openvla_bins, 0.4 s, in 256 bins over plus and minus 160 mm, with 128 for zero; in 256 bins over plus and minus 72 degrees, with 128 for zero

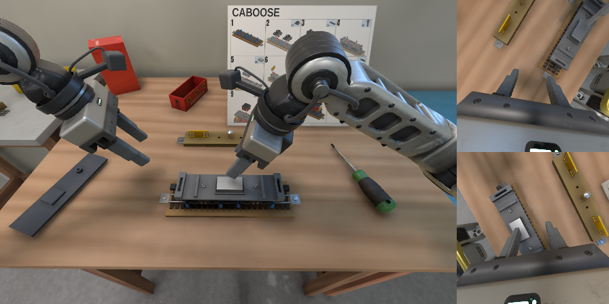R 18 16 378, -39 53 76, 28 -71 64, 51. L -171 -10 377, 41 50 76, 32 70 -64, 58. Base. Head 0 48. Camera 387, 0 -67 -74

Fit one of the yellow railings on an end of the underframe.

146 101 155 129 155 159 132 150 111 158 128 102 100 144 128 128 128 128 128
